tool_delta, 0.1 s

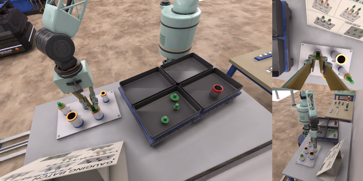R -263 529 358, 0 100 0, -94 0 -33, 15. Base. Camera 666, -6 77 64, 100 7 0

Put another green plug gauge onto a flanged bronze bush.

R500500505500500500485 B500500500
